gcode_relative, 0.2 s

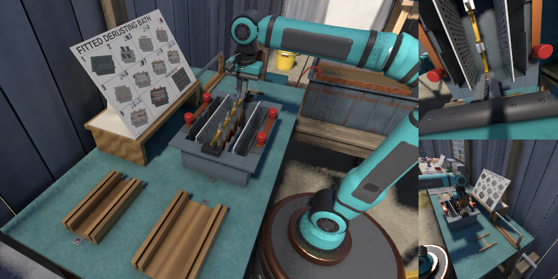R 475 28 175, 0 0 -100, 99 12 0, 5. Base. Camera 165 759 639, 39 -65 -65, -86 -52 0

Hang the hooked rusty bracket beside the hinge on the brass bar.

G91 G1 X0.0 Y-0.1 Z-1.1 A0.0 B0.0 C0.0 S18.4
